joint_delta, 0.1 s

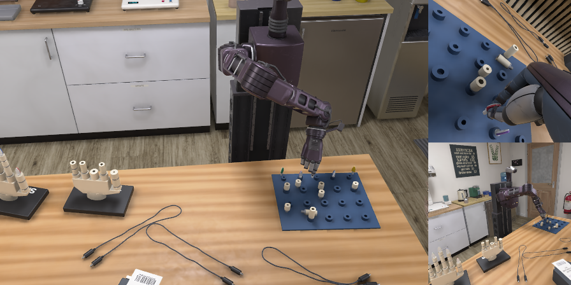R joints 109 -3 -120 112 69 -81 139, 424 72 918, 0 0 -100, 94 -34 0, 0, tips 12 34 105, 14 46 106, 5 37 57, -8 34 51, -18 33 47. Torso joints 648. Base. Camera 1408 -350 1877, -77 7 -63, 9 100 0

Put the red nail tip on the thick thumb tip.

R573557465554519559479500t501508498i501492497m500500498r500500500l500501499 B500500500
